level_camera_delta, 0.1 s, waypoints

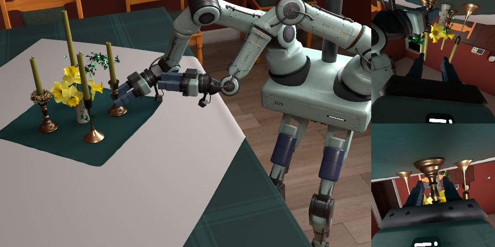R -286 965 1537, -86 37 -36, 38 0 -92, 48. L -109 860 1473, -99 -1 17, -17 0 -99, 44. Camera 1021, -2 58 82, 100 4 0

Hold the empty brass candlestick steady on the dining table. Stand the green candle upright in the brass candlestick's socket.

R554476522500500500500 L500501500500501500500
